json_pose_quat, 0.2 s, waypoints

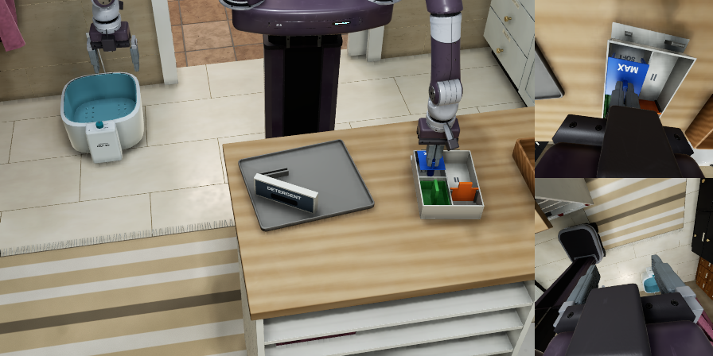R 204 -513 230, 0 0 -100, 0 -100 0, 94. L 472 291 82, 0 1 -100, 9 100 1, 7. Base. Camera 1766 -180 1361, -70 2 -71, 6 100 -2
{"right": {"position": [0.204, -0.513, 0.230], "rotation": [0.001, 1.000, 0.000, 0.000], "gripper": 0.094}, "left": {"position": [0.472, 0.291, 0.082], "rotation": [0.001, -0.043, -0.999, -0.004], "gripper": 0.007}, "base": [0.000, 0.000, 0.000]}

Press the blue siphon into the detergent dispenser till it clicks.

{"right": {"rotation": [0.002, 1.000, 0.000, 0.000]}, "left": {"position": [0.472, 0.290, 0.076], "rotation": [0.000, -0.043, -0.999, -0.004], "gripper": 0.000}}
